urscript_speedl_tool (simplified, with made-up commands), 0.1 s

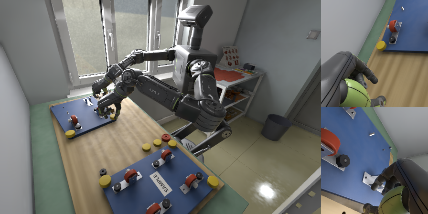R -366 474 859, -19 92 35, -87 0 -49, 15, tips 15 26 124, 15 67 125, 6 44 75, -10 40 66, -21 39 59. L -190 388 528, 0 100 0, 100 0 -3, 14, tips 15 -26 124, 15 -67 126, 6 -43 74, -9 -40 66, -21 -39 59. Base. Camera 565, 4 52 85, 100 -8 0

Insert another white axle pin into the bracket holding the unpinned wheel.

right: speedl(in_tool([-0.041, -0.010, 0.023, 0.07, -0.69, 0.15]), a=5)
right: rq_move(208)
right: set_thumb([0.000, 0.000, 0.000])
right: set_index([0.000, 0.000, 0.000])
right: set_middle([0.000, 0.000, 0.000])
right: set_ring([0.000, 0.000, 0.000])
right: set_little([0.000, 0.000, 0.000])
left: speedl(in_tool([0.000, 0.000, 0.000, 0.00, 0.00, 0.00]), a=5)
left: rq_move(217)
left: set_thumb([0.000, 0.000, 0.000])
left: set_index([0.000, 0.000, 0.000])
left: set_middle([0.000, 0.000, 0.000])
left: set_ring([0.000, 0.000, 0.000])
left: set_little([0.000, 0.000, 0.000])
set_base([0.000, 0.000, 0.00])
